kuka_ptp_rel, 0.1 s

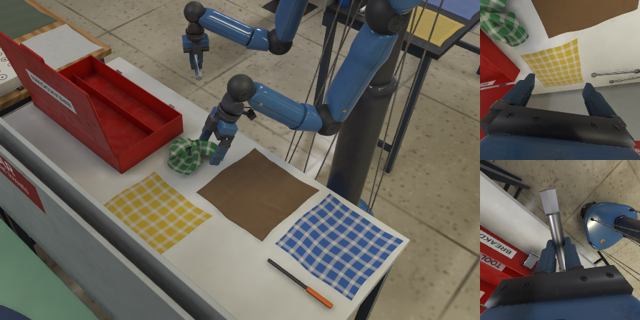R joints 27 5 109 0 -113 -106, 413 -385 152, 1 0 -100, -98 20 -1, 20. L joints -8 12 116 -2 -104 4, 549 160 253, 40 -2 -91, 5 100 0, 94. Torso joints 817. Base. Camera 884 1158 1305, -27 -64 -72, -93 37 3

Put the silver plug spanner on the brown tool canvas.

R: PTP_REL {A1 -0.06, A2 0.04, A3 -0.07, A4 -0.02, A5 0.01, A6 0.05}
R: GRIP(0.1)
L: PTP_REL {A1 0.05, A2 0.04, A3 -0.11, A4 0.03, A5 0.04, A6 -0.03}
SET_base({forward 5.9, left 14.6, turn_left -1.36})
